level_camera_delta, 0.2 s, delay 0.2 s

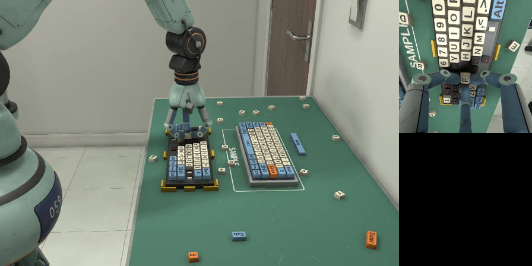R -33 495 1012, 0 100 0, -91 0 42, 18, tips 0 -19 133, 15 9 133, -13 8 132. Base. Camera 540, 0 43 90, 100 0 0

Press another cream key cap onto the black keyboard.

R501506500500498500498t500501500i499499499m500500500 B500500500
